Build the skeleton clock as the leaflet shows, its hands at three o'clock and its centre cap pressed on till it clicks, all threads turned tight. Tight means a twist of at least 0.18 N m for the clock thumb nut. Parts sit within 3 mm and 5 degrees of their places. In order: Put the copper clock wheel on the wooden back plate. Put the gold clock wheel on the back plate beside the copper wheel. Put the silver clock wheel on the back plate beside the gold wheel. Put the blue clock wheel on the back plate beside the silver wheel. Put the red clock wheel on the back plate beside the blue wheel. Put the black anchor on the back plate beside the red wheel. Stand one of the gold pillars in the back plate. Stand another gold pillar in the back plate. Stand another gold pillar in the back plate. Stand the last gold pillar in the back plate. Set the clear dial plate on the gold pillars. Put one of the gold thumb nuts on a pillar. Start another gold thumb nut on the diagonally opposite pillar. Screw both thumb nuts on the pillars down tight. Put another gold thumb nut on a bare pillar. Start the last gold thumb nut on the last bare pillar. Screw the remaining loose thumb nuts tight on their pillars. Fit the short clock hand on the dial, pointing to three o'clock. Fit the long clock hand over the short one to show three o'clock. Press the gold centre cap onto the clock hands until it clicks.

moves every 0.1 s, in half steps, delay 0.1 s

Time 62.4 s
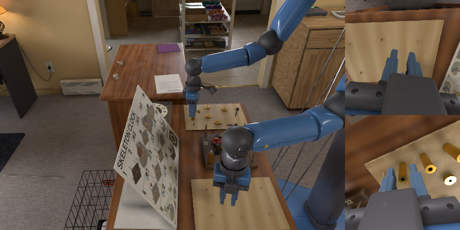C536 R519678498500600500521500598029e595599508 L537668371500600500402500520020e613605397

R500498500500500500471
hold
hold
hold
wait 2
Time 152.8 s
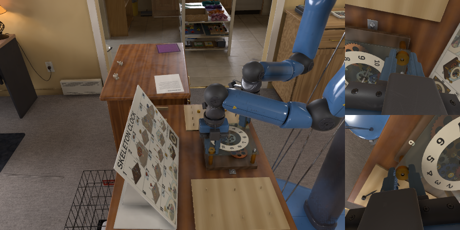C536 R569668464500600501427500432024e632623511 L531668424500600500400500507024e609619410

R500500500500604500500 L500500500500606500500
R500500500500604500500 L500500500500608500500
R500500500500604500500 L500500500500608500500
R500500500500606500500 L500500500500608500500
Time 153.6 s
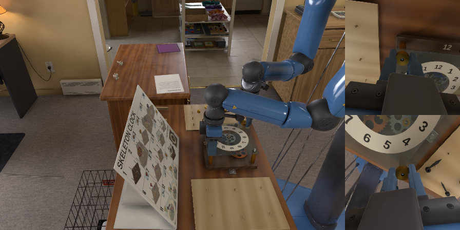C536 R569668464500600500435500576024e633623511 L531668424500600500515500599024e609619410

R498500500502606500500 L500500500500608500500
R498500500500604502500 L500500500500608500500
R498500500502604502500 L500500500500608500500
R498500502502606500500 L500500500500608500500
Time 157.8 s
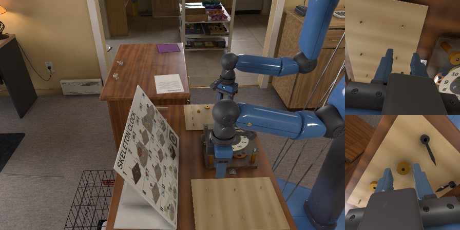C536 R557680515500600500576500434040e637623513 L535665397500600500491500600035e613620403

L503502468500396500500
L505502468500396500500
L505502468500396500500
L505504468500396500500
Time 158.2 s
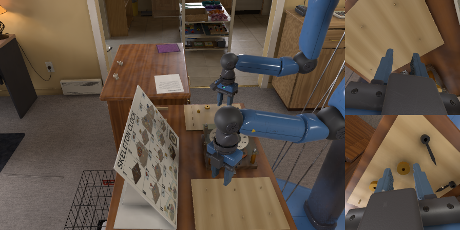C536 R557680515500600500576500434040e637624513 L535666389500600500422500562035e613620402

L503504468500396500500
L503502468500396500500
L505502468498396500500
L505504466498396500500
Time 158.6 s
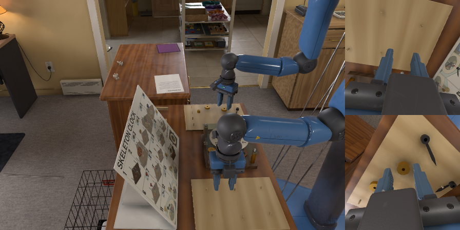C536 R557680515500600500576500434040e637623513 L536667382500600500401500486035e613620400

L505504468500396500500
L505502468500396500500
L504502470500402500500
L502502472500412500500
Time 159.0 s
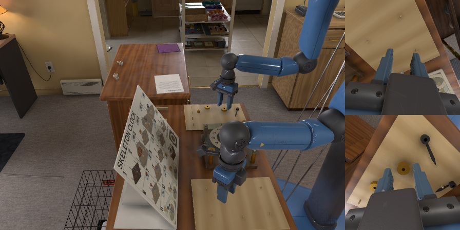C536 R557680515500600500576500434040e637624513 L537667375500600500441500419035e613620398

L502502480500436500500
L501502488500462500500
L500500496498482500500
hold
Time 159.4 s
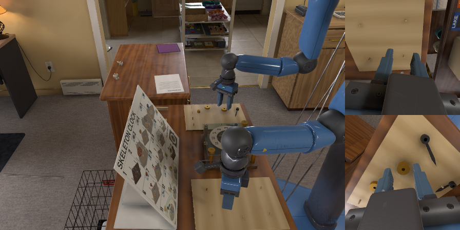C536 R557680515500600500576500434040e637624513 L537668371500600500479500402035e612619396

hold
hold
R500508500500496500500
R500516500500490498500
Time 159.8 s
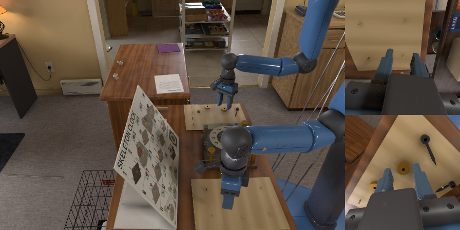C536 R557681515500600500576500435040e637624513 L537668371500600500480500402035e612619396

R502520500500486498500
R502518498500488500500
R500510498
R500504500500498500500
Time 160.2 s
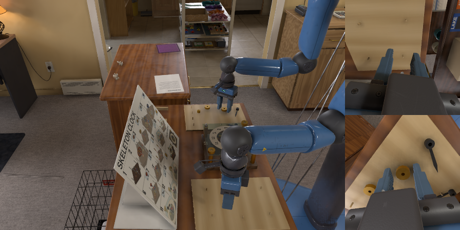C536 R557685514500600500581500442040e637624513 L537668371500600500480500402035e612619396

hold
R500498500500500500460
R500498500
hold
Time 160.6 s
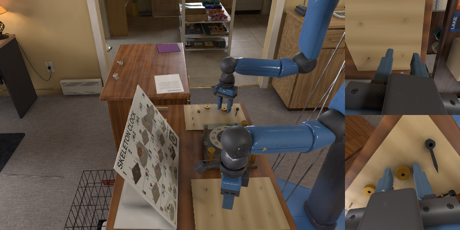C536 R557685514500600500581500442040e637624513 L537668371500600500480500402035e612619396

hold
hold
hold
hold
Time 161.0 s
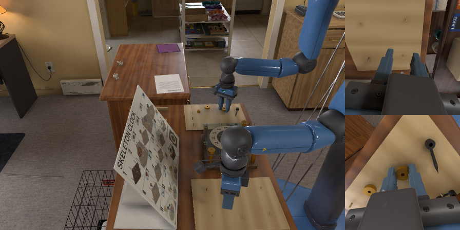C536 R557685514500600500581500442026e637624513 L537668371500600500480500402035e612619396

hold
R500484500
R500466496500498500500
R504446480500492500500
R507432458500484500500
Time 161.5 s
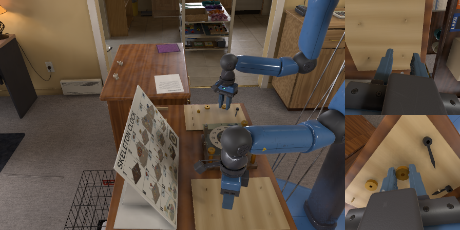C536 R558680514500600500582500443026e637624513 L537668371500600500480500402035e612619396

R510442427498472500500
R512460401498464500500
R513470389500460500500
R515472385498458498500
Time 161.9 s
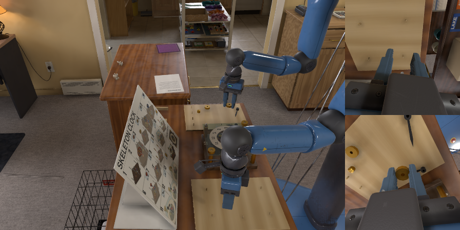C536 R560668496500600501593500463026e637624513 L537668371500600500480500402035e612619396

R515474385498458498500
R513474385498458500500
R513474385498458500500
R515474385498458500500
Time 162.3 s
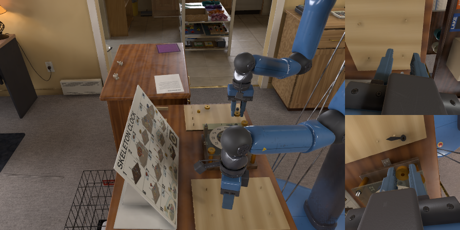C536 R563662470500600501600500495026e631623511 L537668371500600500480500402035e612619396

R515474387498458500500
R513474385498456498500
R513474387498458498500
R513480391498462500500
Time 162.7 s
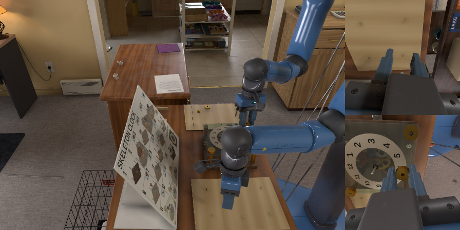C536 R567657445500600500596499528026e622622500 L537668371500600500480500402035e612619397

R511504415500468500500
R509526441500478500500
R505534468498488500500
R501532488
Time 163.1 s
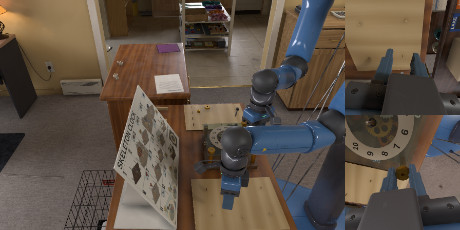C536 R569659428500600501588499547026e617619489 L537668371500600500480500402035e612619396

R500520498
hold
hold
hold
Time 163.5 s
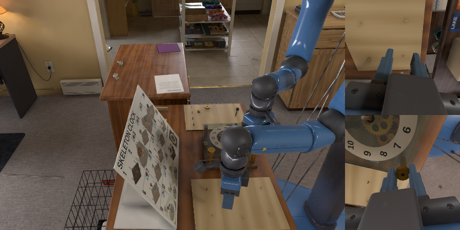C536 R569663428500600500588500548026e617619489 L537668371500600500480500402035e612619396

hold
R505504492
R507510485
R505514488
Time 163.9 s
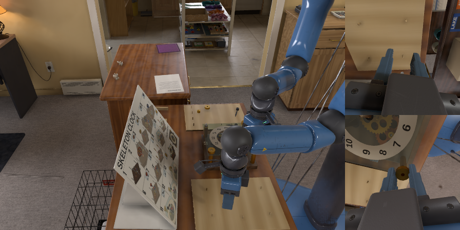C536 R570663426500600500588499548026e617618489 L537668371500600500480500402035e612619396

R502514494
R502512498
R502518498
hold
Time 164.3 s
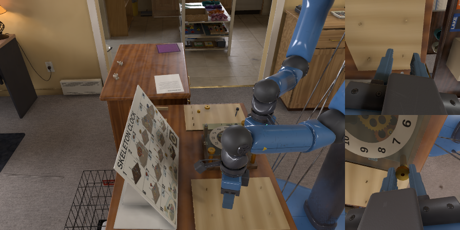C536 R570665425500600500588500548026e617618488 L538668371500600499480500402035e612619397

hold
hold
R502508500
R502502500
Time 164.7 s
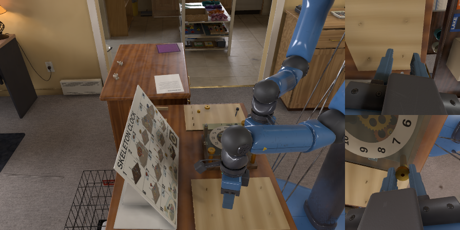C536 R570665425500600500588500548026e617618488 L538668371500600500480500402035e612619397

R502496498
R502492498
hold
hold
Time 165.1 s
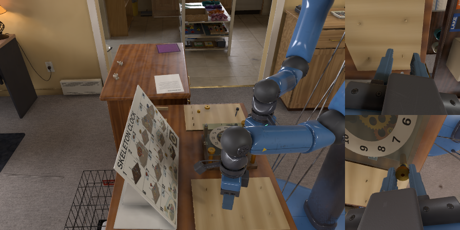C536 R570664425500600500588500548026e617618488 L537668371500600500480500402035e612619396

hold
hold
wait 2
R502500498
R502502498
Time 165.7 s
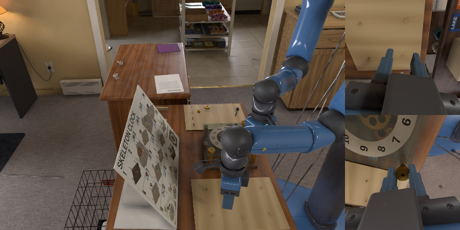C536 R570664425500600500588500548026e617618488 L537668371500600500480500402035e612619396

R500506500
R500508500
R500510500
R500510500
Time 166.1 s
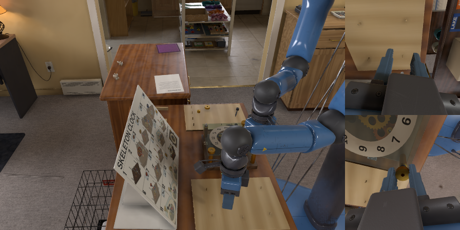C536 R570665425500600500588500548026e617618488 L537668371500600500480500402035e612619396

R500514500
hold
hold
R498500500500500500510 L502498498500510500500
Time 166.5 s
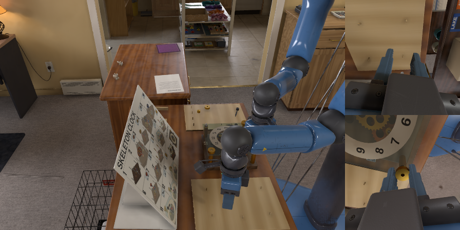C536 R570667425501600500588499548026e617618489 L537668371500600500480500402035e612619397

L506496494500524500500
L511492491500544500500
L515490489502564500500
L521490488502580500500
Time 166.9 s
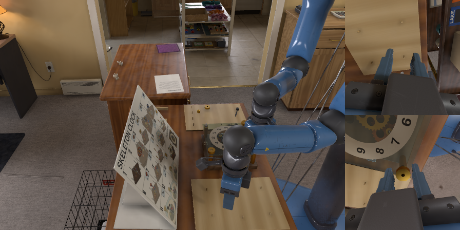C536 R570667425500600500588499548036e617618488 L539667370500600500462500408035e613620396

L523488486500590500500
R502498500 L523484484500594500500
R502496500 L521486484500592500500
R500484500 L519488487500584500500
